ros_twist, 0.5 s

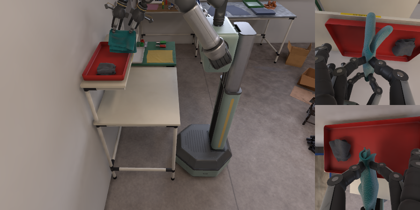R 699 -34 529, 39 22 -89, 10 -98 -20, 3, tips 0 -12 144, 23 89 140, 0 9 146, -23 87 142. L 591 -37 526, 50 -5 -86, 2 100 -4, 1, tips 0 12 143, 23 -78 145, 0 -8 146, -23 -77 145. Base. Camera 366 1243 1039, 4 -74 -67, -100 -3 -2

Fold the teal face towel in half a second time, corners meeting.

right_twist: {linear: {x: -0.259, y: -0.085, z: -0.078}, angular: {x: -0.19, y: 0.30, z: -0.08}}
right_gripper: {position: 0.000}
right_thumb: {thumb_x: 0.000, thumb_y: 0.000, thumb_z: 0.000}
right_index: {index_x: 0.000, index_y: 0.000, index_z: 0.000}
right_middle: {middle_x: 0.000, middle_y: 0.000, middle_z: 0.000}
right_ring: {ring_x: 0.000, ring_y: 0.000, ring_z: 0.000}
left_twist: {linear: {x: -0.261, y: -0.082, z: -0.080}, angular: {x: -0.16, y: 0.29, z: -0.08}}
left_gripper: {position: 0.000}
left_thumb: {thumb_x: 0.000, thumb_y: 0.000, thumb_z: 0.000}
left_index: {index_x: 0.000, index_y: 0.000, index_z: 0.000}
left_middle: {middle_x: 0.000, middle_y: 0.000, middle_z: 0.000}
left_ring: {ring_x: 0.000, ring_y: 0.000, ring_z: 0.000}
cmd_vel: {linear: {x: 0.000, y: 0.000}, angular: {z: 0.000}}
